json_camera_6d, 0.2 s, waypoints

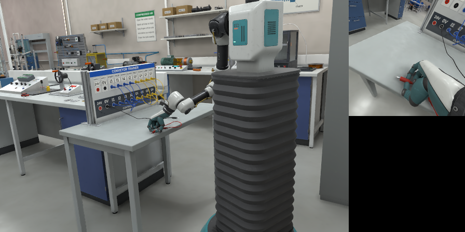R -106 97 1606, -10 100 -1, -85 -8 53, 0, tips 18 37 105, 19 58 106, 7 45 63, -10 41 57, -21 40 52. Base. Camera 1256, -6 -97 -25
{"arm": {"position": [-0.106, 0.097, 1.606], "rotation": [-0.525, -0.056, -0.849, -0.846, -0.079, 0.528], "gripper": 0.000, "thumb": [0.018, 0.037, 0.105], "index": [0.019, 0.058, 0.106], "middle": [0.007, 0.045, 0.063], "ring": [-0.010, 0.041, 0.057], "little": [-0.021, 0.040, 0.052]}, "base": [0.000, 0.000, 0.000]}

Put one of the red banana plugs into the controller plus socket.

{"arm": {"position": [-0.106, 0.086, 1.603], "rotation": [-0.526, -0.055, -0.849, -0.845, -0.077, 0.528], "gripper": 0.000, "thumb": [0.019, 0.045, 0.101], "index": [0.021, 0.048, 0.102], "middle": [0.007, 0.045, 0.063], "ring": [-0.010, 0.041, 0.057], "little": [-0.021, 0.041, 0.051]}, "base": [0.000, 0.000, 0.000]}
